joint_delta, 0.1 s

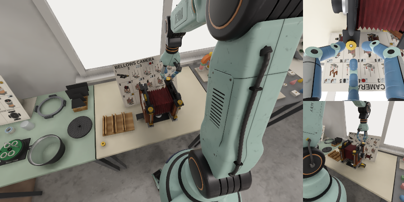R joints 17 16 106 2 53 -69, 440 -134 287, 1 -1 -100, 63 78 0, 38, tips 0 -27 147, 23 13 147, -23 14 146. Torso joints 310. Base. Camera 33 177 771, 50 -26 -83, -46 -89 0

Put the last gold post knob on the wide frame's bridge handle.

R467470513496515500501t500500500i501500500m500500500 B500500500
